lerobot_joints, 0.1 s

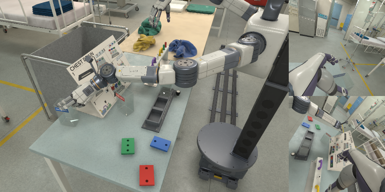R joints 113 -8 -86 51 119 -70 -19, 540 210 351, 0 0 -100, 16 99 0, 96, tips 15 -12 123, 21 106 124, 4 106 125, -13 107 122, -28 104 102. L joints 81 66 -87 42 33 -43 136, 629 832 165, 75 31 -58, 35 -94 -4, 84, tips 15 3 124, 24 -96 125, 7 -97 125, -10 -41 67, -21 -39 60. Torso joints 623. Camera -31 1167 724, 45 -63 -63, -81 -59 0
{"right_j1.pos": 113.5, "right_j2.pos": -8.0, "right_j3.pos": -85.6, "right_j4.pos": 50.9, "right_j5.pos": 119.3, "right_j6.pos": -70.0, "right_j7.pos": -19.0, "right_grip.pos": 100, "right_thumb_x.pos": 15.0, "right_thumb_y.pos": -12.0, "right_thumb_z.pos": 123.1, "right_index_x.pos": 21.1, "right_index_y.pos": 105.7, "right_index_z.pos": 124.2, "right_middle_x.pos": 4.0, "right_middle_y.pos": 106.3, "right_middle_z.pos": 125.3, "right_ring_x.pos": -12.5, "right_ring_y.pos": 106.7, "right_ring_z.pos": 121.6, "right_little_x.pos": -28.1, "right_little_y.pos": 104.4, "right_little_z.pos": 102.2, "left_j1.pos": 80.8, "left_j2.pos": 65.7, "left_j3.pos": -87.4, "left_j4.pos": 42.4, "left_j5.pos": 32.8, "left_j6.pos": -43.1, "left_j7.pos": 135.6, "left_grip.pos": 87, "left_thumb_x.pos": 15.3, "left_thumb_y.pos": 2.7, "left_thumb_z.pos": 124.5, "left_index_x.pos": 23.8, "left_index_y.pos": -95.9, "left_index_z.pos": 125.5, "left_middle_x.pos": 6.8, "left_middle_y.pos": -96.6, "left_middle_z.pos": 125.5, "left_ring_x.pos": -10.0, "left_ring_y.pos": -40.5, "left_ring_z.pos": 66.7, "left_little_x.pos": -21.0, "left_little_y.pos": -39.4, "left_little_z.pos": 59.6, "t1.pos": 622.8}

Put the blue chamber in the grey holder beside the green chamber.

{"right_j1.pos": 113.5, "right_j2.pos": -8.0, "right_j3.pos": -85.6, "right_j4.pos": 51.0, "right_j5.pos": 119.3, "right_j6.pos": -70.0, "right_j7.pos": -18.9, "right_grip.pos": 100, "right_thumb_x.pos": 14.9, "right_thumb_y.pos": -12.0, "right_thumb_z.pos": 123.1, "right_index_x.pos": 21.1, "right_index_y.pos": 105.6, "right_index_z.pos": 124.3, "right_middle_x.pos": 3.9, "right_middle_y.pos": 106.3, "right_middle_z.pos": 125.3, "right_ring_x.pos": -12.6, "right_ring_y.pos": 106.7, "right_ring_z.pos": 121.6, "right_little_x.pos": -28.2, "right_little_y.pos": 104.3, "right_little_z.pos": 102.2, "left_j1.pos": 80.2, "left_j2.pos": 62.1, "left_j3.pos": -86.4, "left_j4.pos": 38.0, "left_j5.pos": 32.8, "left_j6.pos": -44.2, "left_j7.pos": 138.8, "left_grip.pos": 88, "left_thumb_x.pos": 15.4, "left_thumb_y.pos": 3.3, "left_thumb_z.pos": 124.4, "left_index_x.pos": 23.8, "left_index_y.pos": -96.5, "left_index_z.pos": 125.5, "left_middle_x.pos": 6.8, "left_middle_y.pos": -97.2, "left_middle_z.pos": 125.3, "left_ring_x.pos": -10.0, "left_ring_y.pos": -40.6, "left_ring_z.pos": 66.7, "left_little_x.pos": -20.8, "left_little_y.pos": -39.5, "left_little_z.pos": 59.7, "t1.pos": 622.8}
